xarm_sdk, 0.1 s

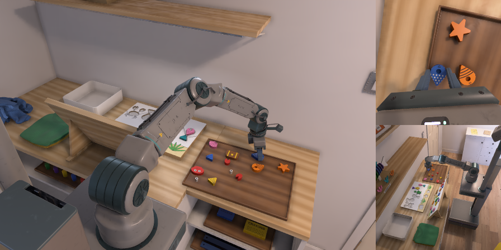R 708 -232 31, 7 -21 -98, -94 -34 0, 40. Base. Camera -261 -325 861, 73 34 -59, 44 -90 2
arm.set_servo_cartesian([707.6, -231.9, 30.9, 179.7, -12.5, -70.1])
arm.set_gripper_position(310)
base.move(0.0, 0.0, 0.0)

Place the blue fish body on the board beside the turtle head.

arm.set_servo_cartesian([708.3, -229.8, 41.7, 179.8, -12.5, -70.1])
arm.set_gripper_position(3)
